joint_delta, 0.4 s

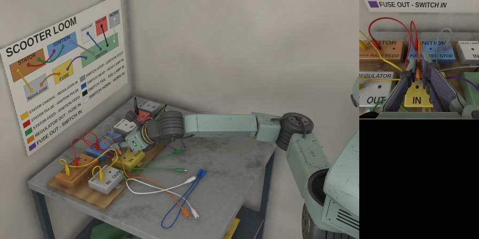R joints 56 88 -82 107 -129 57 49, 908 8 79, 81 15 -57, 18 -98 0, 9. Torso joints 579. Base. Camera 67 708 892, 53 -64 -56, -77 -64 -1

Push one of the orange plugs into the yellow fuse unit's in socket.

R515511498526506505514491 T498 B500500500
